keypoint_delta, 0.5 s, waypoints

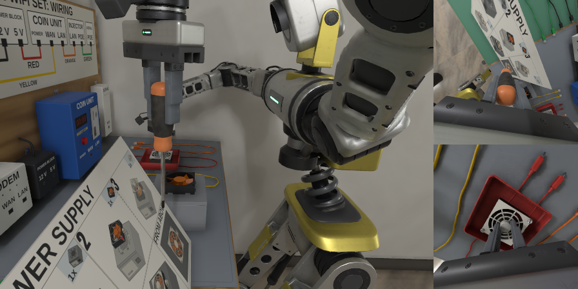R -192 397 993, 0 100 0, -75 0 66, 22. L -72 95 388, 1 100 2, -79 0 62, 29. Base. Camera 447, 2 34 94, 100 -6 0

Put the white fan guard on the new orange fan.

R500456500493501506507500493 L500500500523499482478499518 B500500500
